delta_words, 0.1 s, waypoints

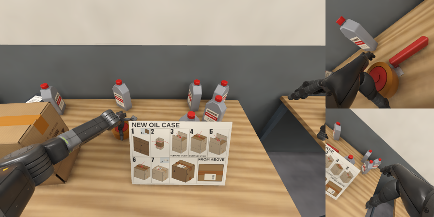R 357 262 254, -2 99 14, -8 -14 99, 96, tips 23 -8 124, 21 108 124, 4 108 125, -13 107 122, -28 104 102. L -226 678 549, 1 100 2, 10 2 -99, 96, tips 15 36 106, 21 -130 107, 4 -131 108, -13 -131 105, -31 -124 85. Base. Head 0 43. Camera 1483, 0 69 72, 100 0 0

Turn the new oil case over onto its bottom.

R right 0 tipright 1 close 36t554575473i504528482m500529490r497522490l495508494 L right 0 tipaway 0t500500500i500500501m500500500r500500500l500499499 B500500500 E499500
